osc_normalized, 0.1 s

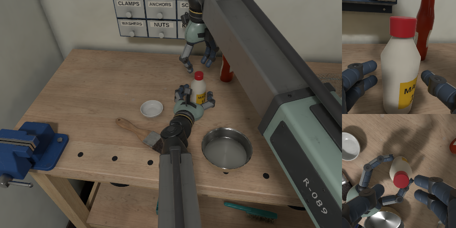R 644 -497 175, 0 0 -100, -19 -98 0, 42, tips 0 -30 145, 12 29 146, -12 29 147. L 639 -493 66, 44 -88 -20, -90 -44 0, 62, tips 0 40 146, 12 -39 147, -12 -39 147. Camera 237 -2 643, 50 -46 -73, -71 -71 -4

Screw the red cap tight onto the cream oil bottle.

[0.001, 0.000, 0.070, 0.000, 0.000, 0.000, 0.34, 0.000, 0.000, 0.000, 0.000, 0.000, 0.000, 0.000, 0.000, 0.000, -0.034, 0.056, 0.022, 0.000, 0.000, 0.000, -0.19, 0.000, 0.000, 0.000, 0.000, 0.000, 0.000, 0.000, 0.000, 0.000]
